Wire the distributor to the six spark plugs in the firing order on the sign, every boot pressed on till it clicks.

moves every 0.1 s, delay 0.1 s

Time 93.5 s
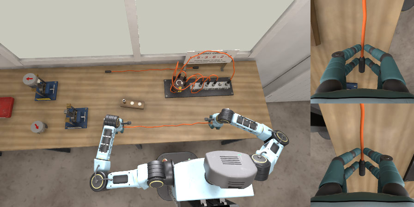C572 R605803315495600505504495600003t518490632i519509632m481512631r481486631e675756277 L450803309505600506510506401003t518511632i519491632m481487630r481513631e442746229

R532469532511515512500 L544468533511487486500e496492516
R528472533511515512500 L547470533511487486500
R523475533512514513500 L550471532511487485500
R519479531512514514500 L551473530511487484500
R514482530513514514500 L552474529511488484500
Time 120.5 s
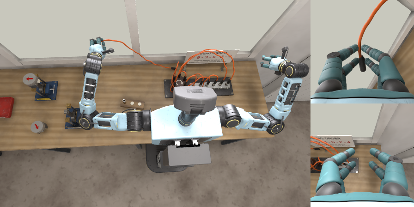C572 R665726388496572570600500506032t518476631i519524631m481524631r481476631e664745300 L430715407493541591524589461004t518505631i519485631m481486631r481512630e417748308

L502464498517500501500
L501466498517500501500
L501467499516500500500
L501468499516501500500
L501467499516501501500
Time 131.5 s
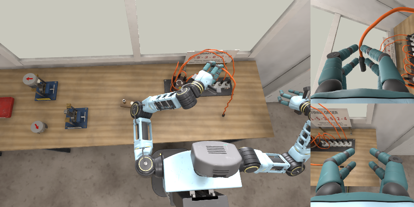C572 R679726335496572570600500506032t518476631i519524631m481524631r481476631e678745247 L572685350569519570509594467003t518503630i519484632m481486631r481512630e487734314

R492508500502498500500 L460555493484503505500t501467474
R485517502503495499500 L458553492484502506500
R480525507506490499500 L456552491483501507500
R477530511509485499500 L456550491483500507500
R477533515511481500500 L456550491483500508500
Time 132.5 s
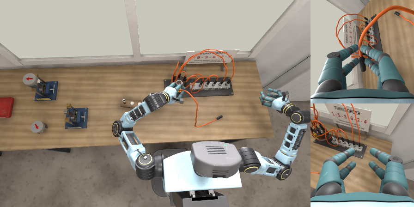C572 R664747344469558575591496541032t518476631i519524631m481524631r481476631e670760242 L537732342563560549492568427003t518503630i519484632m481486631r481512630e459758295

R471540519502477500500 L455550490484496513500
R470540518500477499500 L456551490485495514500
R469540517497478497500 L456551490485493515500
R467541516495478495500 L457551491485492516500
R466541515493479492500 L457550490485492516500
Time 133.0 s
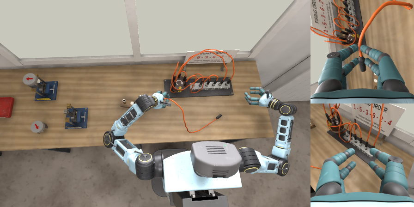C572 R650764352445557561572496569032t518476631i519524631m481524631r481476631e671760247 L518755338547581536487547413003t518503630i519484632m481486631r481512630e448761281

R466540513492480490500 L458549491485492516500e481491480
R467538511491482488500 L459548491486492516500e481487482
R468537508491483486500 L460546491486492515500e484488486
R469535504491485484500 L462545491487492514500
R469533501491485483500 L463543491488493513500
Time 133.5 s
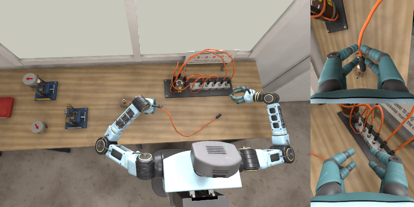C572 R635783357439571536547496588032t518476631i519524631m481524631r481476631e675752262 L500777334523595520490523403003t518503630i519484632m481486631r481512630e440757272

R468530498492486482500 L463541491489493512500
R467528495493486482500 L463539491490494511500
R467526490494487481500 L462536492492494509500
R468523486494487481500 L462533492494495507500
R469520481495487480500 L461530492496495504500
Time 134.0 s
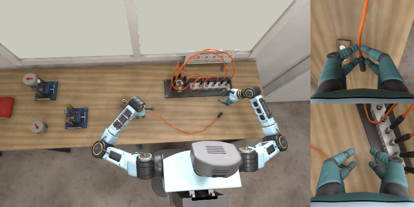C572 R621797356455588515526497596032t518476631i519524631m481524631r481476631e669756275 L483796330505600505498505400003t518503630i519484632m481486631r481512630e436756266

R470517478495487480500 L459527493497495503500
R472514475496487481500 L458525493498496502500
R474511473497488482500 L458523493499497501500
R477509472498489483500 L459520493500498501500e491486482
R480507472498490485500 L460517494501498500500
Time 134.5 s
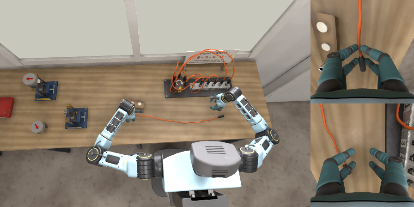C572 R609805346482598503506499600032t518476631i519524631m481524631r481476631e663760283 L465808327500600500504500400003t518502629i519483632m481486631r481512630e432750258

R484504475499492488500 L463515494
R487503477499494492500 L467514494
R489502480 L472512495500500501500
R491502483499498498500 L477510496
R495501489 L485506497
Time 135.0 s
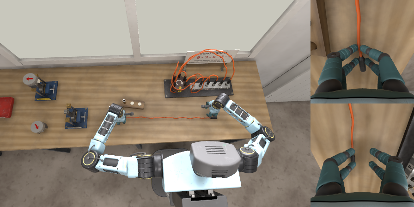C572 R602807335499600500495500600032t518476631i519524631m481524631r481476631e660762285 L449816324501600500506500400003t518502629i519483632m481486631r481512630e429744252

hold
hold
hold
hold
hold
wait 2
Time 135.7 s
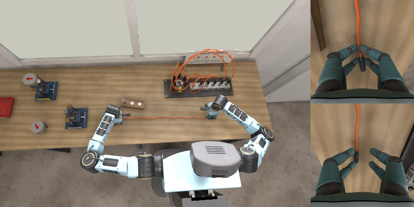C572 R600808333500600500494500600032t518476631i519524631m481524631r481476631e659763285 L445817324500600500506500400002t518502629i519483632m481486631r481512630e428743251

hold
R502500500 L501499499
hold
hold
R501500499
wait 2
R501503496500502500500t500501500i500499500m500499500r500501500
R501507492500504500500
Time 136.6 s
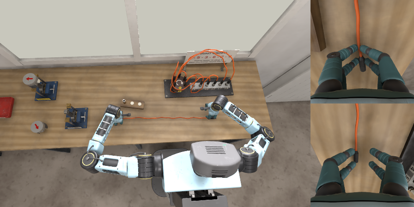C572 R601808333500600500494500600032t518476631i519524631m481524631r481476631e659763285 L445817324500600500506500400002t518502629i519483632m481486631r481512630e428743251

R502512488501505500500
R502516485501504499500 L501499499
R502516487500504499500
R501514490500504500500
R501509495
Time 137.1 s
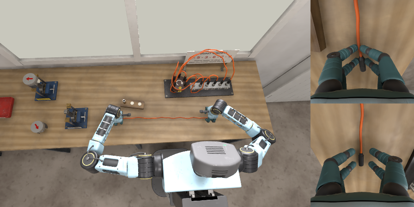C572 R601814328500600500500500600030t518477631i519524631m481523631r481477631e661764281 L445817324500600500506500400002t518502629i519483632m481486631r481512630e428743251

hold
hold
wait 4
R500503499t500504499i500495499m500494498r500506498
R500507500t500515495i500478492m500477491r500523491
R501512500500499500500t500506498i500491497m500490497r500510497
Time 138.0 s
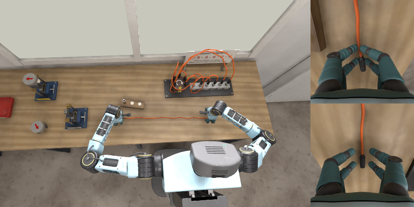C572 R601816328500600500502500600029t518478631i519523631m481523631r481478631e661764280 L445817324500600500506500400002t518501629i519483632m481486631r481512630e428743251

R501514500t500515494i500477490m500477490r500523490
R501515499t500493503i500510504m500511504r500489504
R500514499500500500500m500513505
R500511499m500514505r500486505
R501511498t500502501i500500502m500507503r500500502
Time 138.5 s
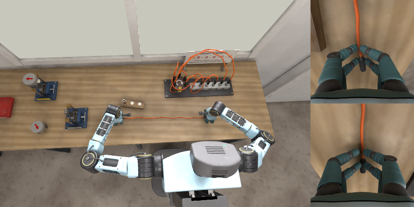C572 R601821328500600500501500600013t518484630i519513629m481512628r481487629e660766279 L445817324500600500506500400002t518501629i519483632m481486631r481512630e428743251

R501509498t500504500i500497501m500503501r500503501
R501506499
Rt500504500i500496500r500504500
Rt500504500i500495500r500505500
Rt500504500
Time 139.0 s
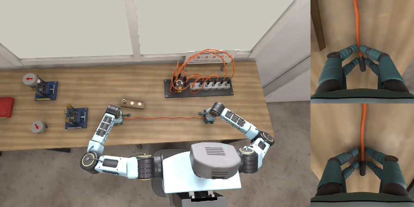C572 R601823328500600500502500600015t518485631i519516631m481521631r481484631e660766279 L445817323500600500506500400002t518501629i519483632m481486631r481512630e429743252

Rt500504500i500495500
Rt500504500i500495500
Rt500504500i500495500r500505500
Rt500504500i500499500r500501500
Rt500504500
